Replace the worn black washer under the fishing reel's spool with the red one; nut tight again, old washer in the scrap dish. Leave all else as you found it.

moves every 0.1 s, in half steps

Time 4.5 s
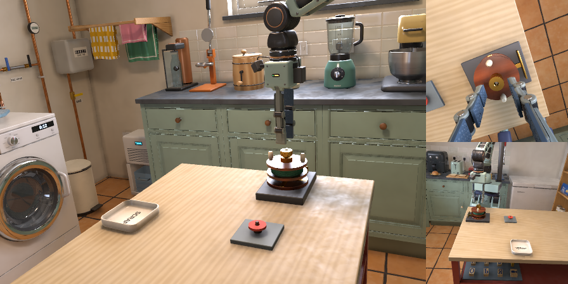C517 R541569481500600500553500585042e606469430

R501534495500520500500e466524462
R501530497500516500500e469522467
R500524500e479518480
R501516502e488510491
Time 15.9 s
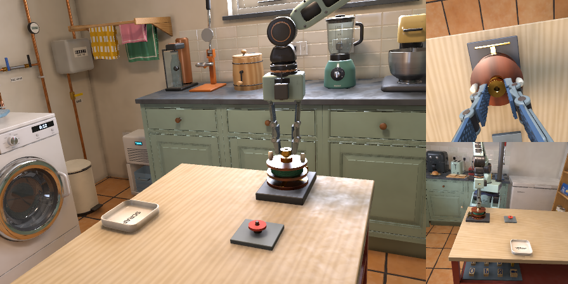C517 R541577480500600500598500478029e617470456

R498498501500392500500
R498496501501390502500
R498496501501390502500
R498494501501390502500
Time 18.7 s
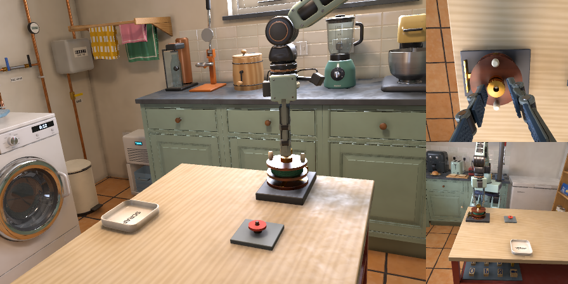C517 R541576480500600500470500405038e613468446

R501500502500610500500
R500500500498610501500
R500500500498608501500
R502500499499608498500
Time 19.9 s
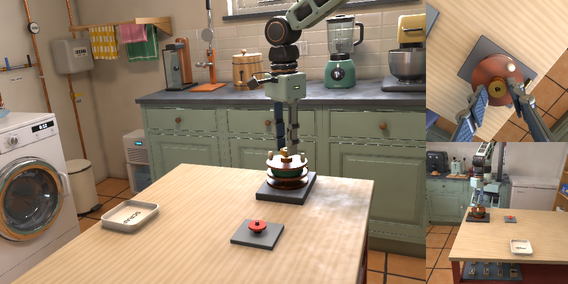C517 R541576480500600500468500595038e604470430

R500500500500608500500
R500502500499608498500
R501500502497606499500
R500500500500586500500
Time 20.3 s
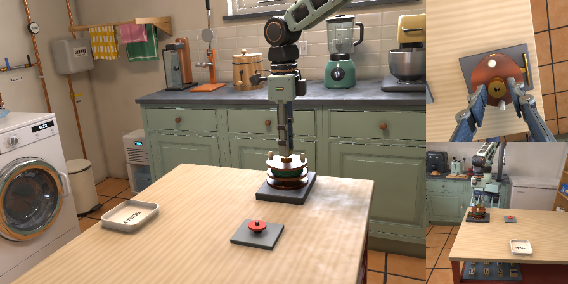C517 R541576481500600500545500589038e601473425

R501500497500556500484
R499500498500518500500
R499502503500478500500
R498500501500436500500
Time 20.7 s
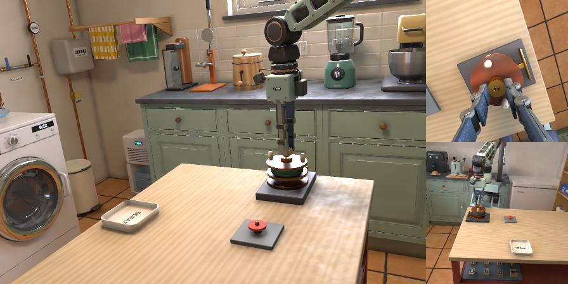C517 R542576480500600500548500588028e600473423

R498500501501406502500
R497500499501390502500
R497500499501388502500
R497500499501388502500
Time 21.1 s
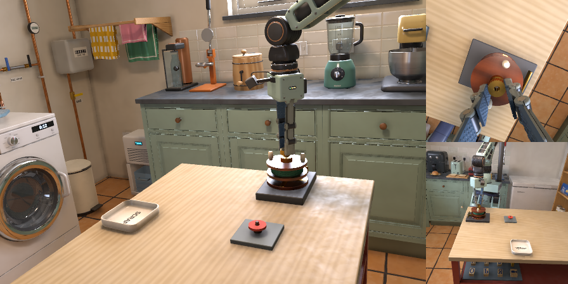C517 R542576481500600500469500595028e603471429

R497500499501388502500
R496500498501390502500
R498500497501388502500
R498500497501390502500
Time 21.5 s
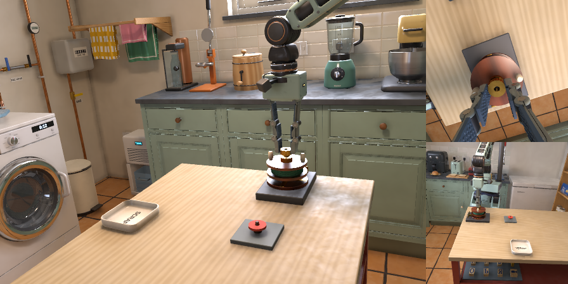C517 R542576481500600500409500541028e606469434

R498500497501390502500
R498500497501388502500
R498500497500390500500
R498500497500390500500
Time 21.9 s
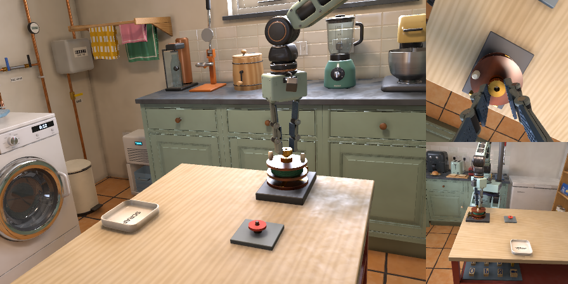C517 R541576481500600501408500460028e609469439

R500500496500390500500
R501498497500388500500
R501498497500390500500
R501498497500390500500
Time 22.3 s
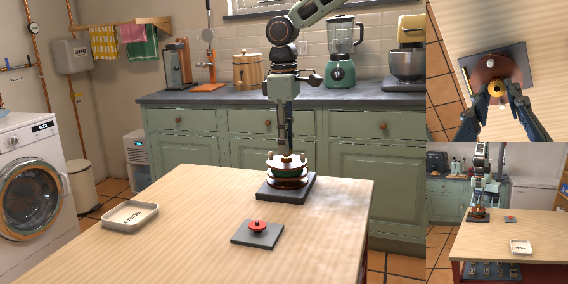C517 R541576481500600500468500405028e612468445

R501498497500390500500
R501498497500390500500
R502498499502390499500
R500498500502390499500
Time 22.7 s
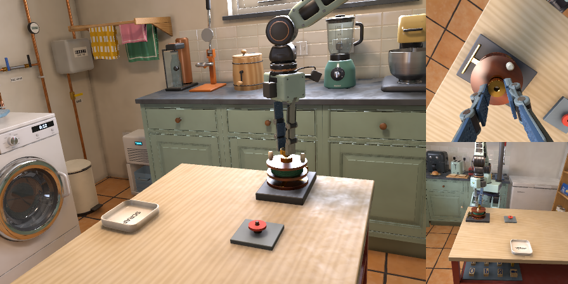C517 R541576480500600500549500413028e615469450

R500498500500390500500
R500498500501388502500
R500498500501388502500
R500498500501390502500
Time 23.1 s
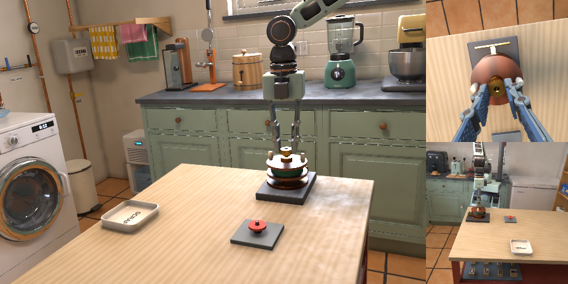C517 R541576480501600500598499478028e617470456

R498498501501392502500
R498498501501390502500
R498496501501392502500
R498496501501390502500
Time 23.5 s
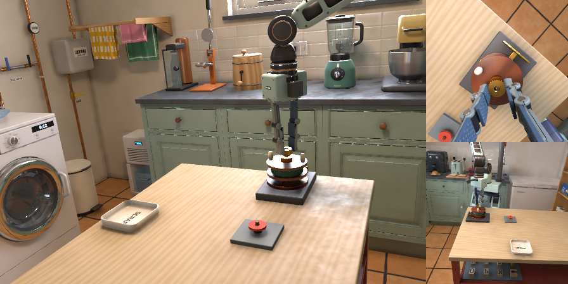C517 R541576480501600500582499557028e620472461

R498496501501390502500
R497494502501404502500
R496494500501424502500
R496494500501458502500
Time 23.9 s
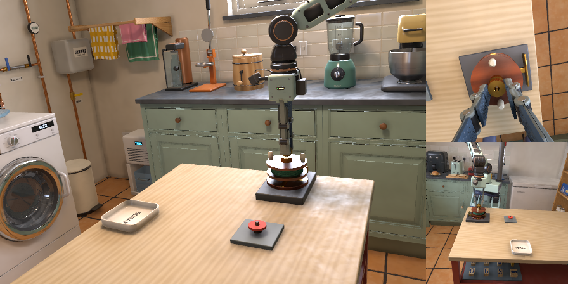C517 R541576480501600500531500595028e622474466

hold
R496494500501498502500
hold
R496494500499504503510
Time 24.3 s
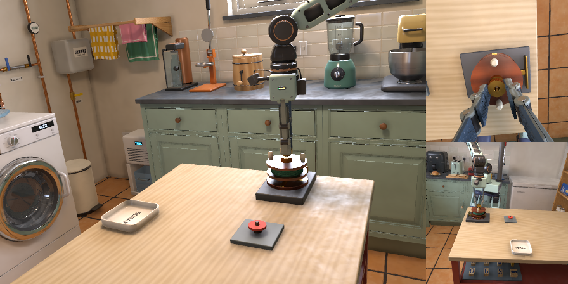C517 R541576480501600500528500596028e622475467

R497496499499524503500
R499500498500550500500
R502504499499578498500
R500502500500600500500
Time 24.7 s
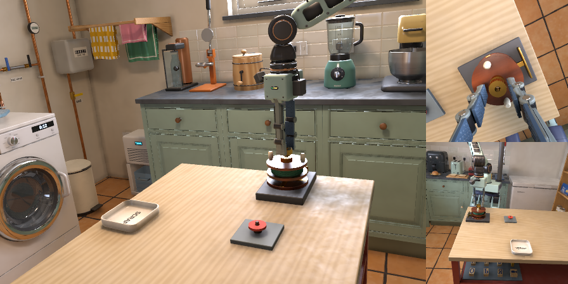C517 R541576480500600500567500574038e621473464

R500500500500610500500
R500500500500610500500
R500500500500610500500
R500500500498610501500
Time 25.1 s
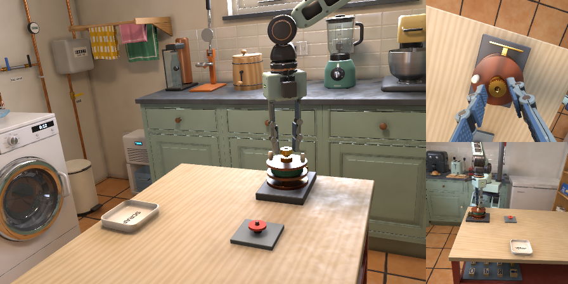C517 R541576480500600500600500500038e619471458

R500500500497610499500
R500500500499608498500
R500500500500608500500
R502500499500608500500
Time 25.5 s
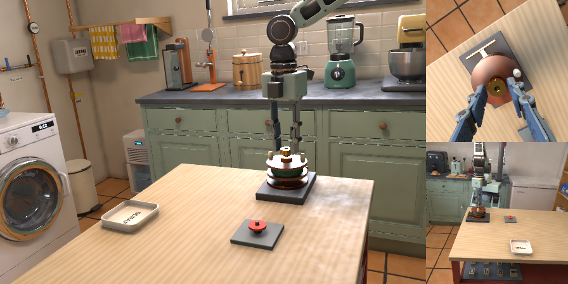C517 R541576480500600500567500426038e616469453

R500500500499612498500
R500500500497610499500
R500500500498610501500
R500500500500610500500
